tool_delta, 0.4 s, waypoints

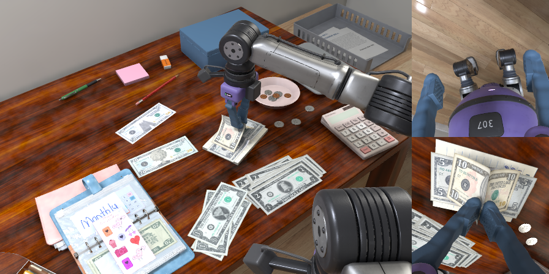R 54 660 759, 0 100 0, 58 0 81, 1. L 116 505 202, 0 100 0, 14 0 99, 100. Camera 725, -2 68 73, 100 4 0

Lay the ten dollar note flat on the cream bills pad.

R500500530501500499540 L500500500
